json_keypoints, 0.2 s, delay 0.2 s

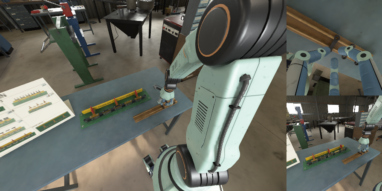R 311 -143 61, 1 1 -100, -2 -100 -1, 20, tips 0 -18 147, 16 9 147, -16 9 147. Base. Head -28 52. Camera 40 175 643, 54 -29 -79, -47 -88 0
{"arm": {"points": [310.1, -143.5, 181.0, 311.3, -122.5, 61.1, 310.7, -162.7, 60.8], "thumb": [0.0, -18.2, 146.5], "index": [15.6, 9.0, 146.8], "middle": [-15.6, 9.1, 146.7]}, "base": [0.0, 0.0, 0.000], "head": [-0.489, 0.907]}

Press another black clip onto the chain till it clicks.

{"arm": {"points": [313.1, -142.2, 173.5, 314.2, -121.8, 53.5, 313.7, -162.2, 53.4], "thumb": [0.0, -18.0, 146.9], "index": [15.7, 9.2, 146.8], "middle": [-15.7, 9.2, 146.7]}}
